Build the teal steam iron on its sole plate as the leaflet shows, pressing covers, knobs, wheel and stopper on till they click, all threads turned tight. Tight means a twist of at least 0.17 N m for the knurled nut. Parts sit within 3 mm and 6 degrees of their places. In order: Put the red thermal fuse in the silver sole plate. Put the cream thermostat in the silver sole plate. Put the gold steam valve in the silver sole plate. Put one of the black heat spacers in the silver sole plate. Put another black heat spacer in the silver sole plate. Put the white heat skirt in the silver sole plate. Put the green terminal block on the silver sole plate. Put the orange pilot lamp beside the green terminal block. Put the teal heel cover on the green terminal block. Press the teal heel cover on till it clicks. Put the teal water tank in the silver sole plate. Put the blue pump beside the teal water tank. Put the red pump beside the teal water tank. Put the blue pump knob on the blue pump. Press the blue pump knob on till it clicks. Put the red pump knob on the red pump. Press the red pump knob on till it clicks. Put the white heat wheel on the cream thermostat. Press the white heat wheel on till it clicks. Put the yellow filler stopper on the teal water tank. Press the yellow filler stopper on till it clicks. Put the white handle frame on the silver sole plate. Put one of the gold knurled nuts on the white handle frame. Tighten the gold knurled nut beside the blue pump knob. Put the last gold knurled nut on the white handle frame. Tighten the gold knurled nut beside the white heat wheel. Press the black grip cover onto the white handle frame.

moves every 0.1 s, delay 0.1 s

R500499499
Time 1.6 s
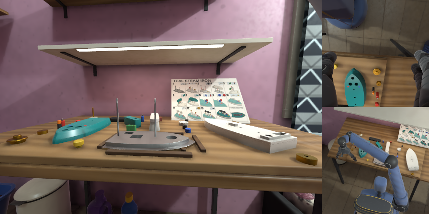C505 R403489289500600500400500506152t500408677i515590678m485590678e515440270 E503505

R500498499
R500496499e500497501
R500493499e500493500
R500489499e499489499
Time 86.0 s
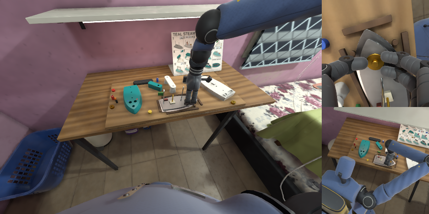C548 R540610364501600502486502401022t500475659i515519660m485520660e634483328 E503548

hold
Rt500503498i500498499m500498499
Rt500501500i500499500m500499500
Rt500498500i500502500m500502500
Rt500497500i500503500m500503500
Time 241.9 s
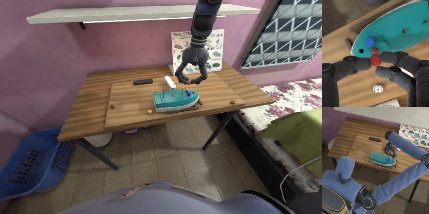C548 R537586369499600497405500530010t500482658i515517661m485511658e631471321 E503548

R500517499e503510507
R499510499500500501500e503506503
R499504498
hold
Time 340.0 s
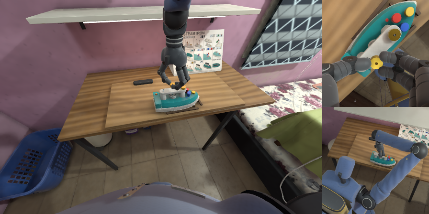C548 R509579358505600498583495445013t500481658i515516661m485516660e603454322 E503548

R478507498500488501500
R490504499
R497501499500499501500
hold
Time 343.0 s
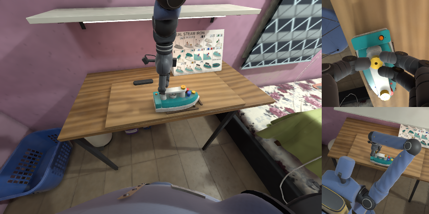C548 R503583357500600504512496599013t500480659i515516661m485516660e596446317 E503548

hold
hold
R500500499499500499500
R500502499
R499504499499500500500
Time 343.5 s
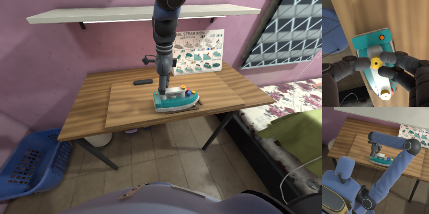C548 R503584357501600503512497599013t500480659i515516660m485516660e595446317 E503548

R499506499
hold
R499501499
R499500499
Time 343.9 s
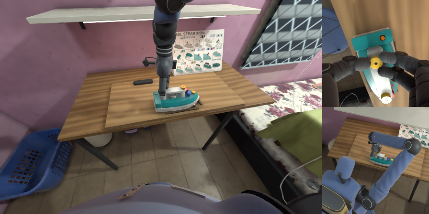C548 R503586357501600503512497599013t500480659i515516660m485515660e595447318 E503548

hold
R499500499500503500500t500505498m500496498
R499500499499520500500i500495497e500504504
R498500499497539500500m500495497
R498500499497549500500e505511510
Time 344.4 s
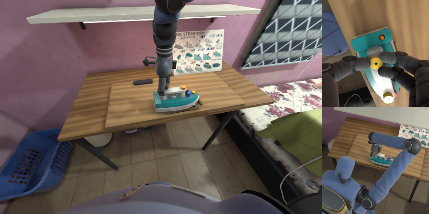C548 R503586357501600502524497597013t500480659i515516660m485516660e595448319 E503548

R498500499499550501500
R498500499500550500500e506510509
R498500499500550500500
R498500500500549500500e505510509
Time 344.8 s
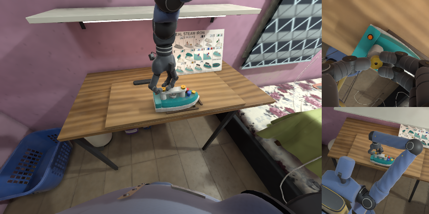C548 R503586357501600500581499558013t500480659i515516660m485516660e597451322 E503548

R499500500500549500500
R499500500500550500500e505510508
R499500500500550500500
R499500500500549500500
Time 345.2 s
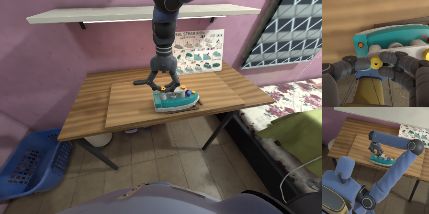C548 R503586357501600500598499482013t500480659i515516660m485516660e600456326 E503548

R499500500500549500500e506510508
R499500500500549500500
R499500500500549500500e505509506
R500500500500549500500
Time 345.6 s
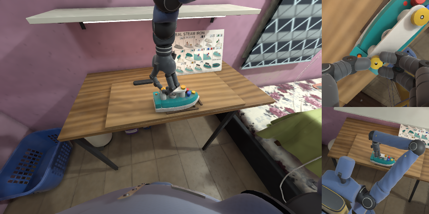C548 R503586357501600500562499422013t500480659i515516660m485516660e602460329 E503548

R500500500501549500500
R500500500501549500500e506510507
R500500500500549500500
R500500500500549500500t500506497i500495498m500495498e505509506
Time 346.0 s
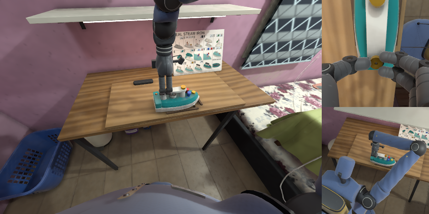C548 R503586358501600500496500400013t500480659i515516660m485516660e604463331 E503548

R501500500500549500500
R500500499500549500500e505509505
R500500499500549500500
R500500498500549500500e505508505
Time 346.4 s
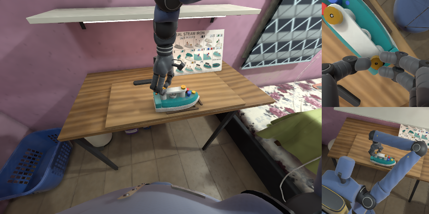C548 R504586358501600500431500428013t500481658i515516660m485516660e606466333 E503548

R500500498500549500500
R500500498500549500500
R500500498500549500500e504508504
R500500498500549500500
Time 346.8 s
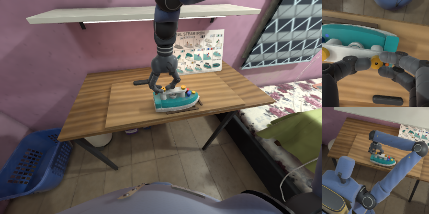C548 R504586357500600500402500482013t500481658i515516660m485516660e607469335 E503548

R500500498500549499500
R500500498500548499500e502508505
R499500498500549500500t500503498i500496498m500496498
R499500498500549500500t500501500i500499500m500499500e503508505
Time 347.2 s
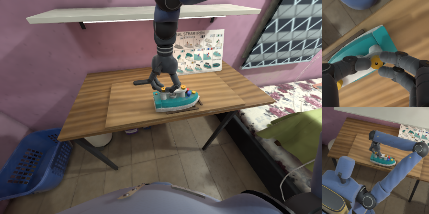C548 R504586357501600500418501558013t500481658i515516660m485516660e608473337 E503548

R499500498500547500500t500499500i500501500m500501500
R499500499500531499500t500498500i500502500m500503500
Rt500496500i500504500m500504500
R499499499500502500500t500495500i500506500m500505500
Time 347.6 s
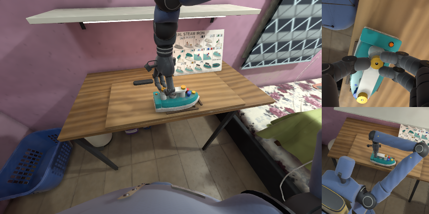C548 R504586357501600500459500591015t500480659i515518660m485518660e608475338 E503548

Rt500496500m500504500
Rt500499500
R499499499500497500500i500501500
R499499499500482500500e501497497
